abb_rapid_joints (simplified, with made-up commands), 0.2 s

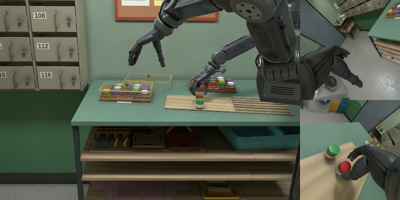R joints 48 96 -78 118 89 -26 -15, 393 -371 66, 0 0 -100, 84 55 0, 47, tips 13 9 105, 20 68 105, 6 69 105, -8 34 55, -18 33 50. L joints -14 129 30 124 96 -55 59, 462 236 349, 0 0 -100, -100 0 0, 81, tips 13 10 103, 18 -89 104, 3 -90 105, -11 -90 102, -24 -88 86. Torso joints 735. Base. Camera 133 1172 581, 31 -89 -34, -94 -33 1
T_ROB_R: MoveAbsJ [48.5,95.6,-77.5,118.0,89.0,-26.4,-15.1], v10, fine, tool0;
T_ROB_R: g_MoveTo 46.8;
T_ROB_R: Set_thumb [12.9,9.2,104.5];
T_ROB_R: Set_index [20.1,68.4,105.2];
T_ROB_R: Set_middle [5.5,68.8,105.3];
T_ROB_R: Set_ring [-8.0,33.8,55.4];
T_ROB_R: Set_little [-18.1,33.0,49.9];
T_ROB_L: MoveAbsJ [-14.1,129.3,30.3,124.0,96.4,-54.8,58.6], v10, fine, tool0;
T_ROB_L: g_MoveTo 80.6;
T_ROB_L: Set_thumb [12.6,10.3,103.3];
T_ROB_L: Set_index [17.7,-89.0,104.3];
T_ROB_L: Set_middle [3.4,-89.5,105.2];
T_ROB_L: Set_ring [-10.6,-90.1,102.1];
T_ROB_L: Set_little [-23.7,-87.9,85.7];
Set_torso [735.1];
Set_base [0.0,0.0,0.0];

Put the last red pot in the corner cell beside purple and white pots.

T_ROB_R: MoveAbsJ [47.3,94.2,-78.5,116.7,87.3,-24.6,-14.6], v80, fine, tool0;
T_ROB_R: g_MoveTo 37.3;
T_ROB_R: Set_thumb [12.9,14.1,104.5];
T_ROB_R: Set_index [20.1,63.3,105.3];
T_ROB_R: Set_middle [5.5,63.6,105.3];
T_ROB_R: Set_ring [-8.0,33.8,55.5];
T_ROB_R: Set_little [-18.0,33.0,49.9];
